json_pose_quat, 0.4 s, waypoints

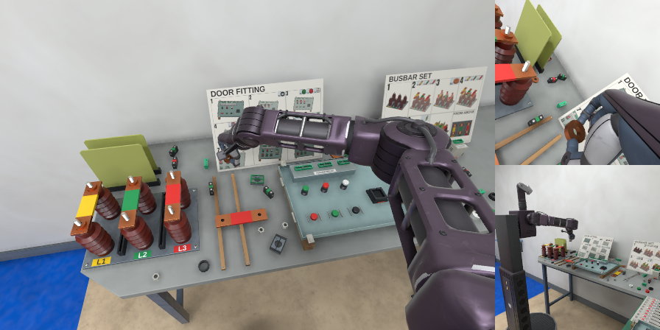R 580 -31 228, 0 0 -100, 91 42 0, 13, tips 14 22 91, 14 55 92, 5 38 53, -8 35 47, -18 34 43. Base. Head -9 49. Camera 131 -13 716, 65 -10 -75, -15 -99 0
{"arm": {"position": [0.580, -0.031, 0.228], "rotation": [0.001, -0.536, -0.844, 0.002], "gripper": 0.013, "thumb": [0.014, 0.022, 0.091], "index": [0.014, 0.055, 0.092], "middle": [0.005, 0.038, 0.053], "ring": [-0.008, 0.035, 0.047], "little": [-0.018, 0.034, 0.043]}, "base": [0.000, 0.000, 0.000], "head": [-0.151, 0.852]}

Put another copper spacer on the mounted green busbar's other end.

{"arm": {"position": [0.580, -0.032, 0.228], "rotation": [0.001, -0.536, -0.844, 0.001], "gripper": 0.000, "thumb": [0.014, 0.027, 0.088], "index": [0.016, 0.047, 0.088], "little": [-0.018, 0.035, 0.042]}, "base": [-0.037, 0.044, 0.220]}
